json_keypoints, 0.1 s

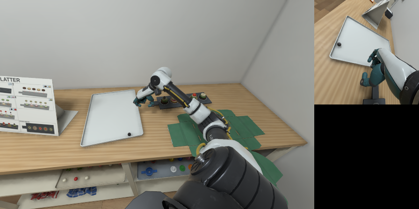R 469 -401 99, -5 -2 -100, 77 63 -5, 23, tips 16 20 107, 17 73 108, 7 43 74, -10 40 66, -21 39 59. Base. Head -46 40. Camera 70 -67 586, 50 -55 -67, -72 -69 3
{"arm": {"points": [475.0, -398.0, 218.7, 452.5, -414.3, 100.0, 485.7, -387.2, 97.7], "thumb": [16.3, 20.4, 106.7], "index": [16.7, 73.3, 107.9], "middle": [6.6, 43.2, 74.2], "ring": [-9.7, 40.4, 66.0], "little": [-21.0, 39.4, 59.4]}, "base": [0.0, 0.0, 0.000], "head": [-0.809, 0.701]}

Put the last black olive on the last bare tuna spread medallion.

{"arm": {"points": [464.3, -343.0, 210.1, 445.6, -359.5, 90.7, 476.0, -328.4, 89.6], "thumb": [15.9, 20.0, 106.2], "index": [16.2, 74.1, 107.1], "middle": [6.6, 43.2, 74.3], "ring": [-9.7, 40.4, 66.2], "little": [-20.7, 39.5, 59.4]}, "base": [-0.1, -0.1, 0.000]}
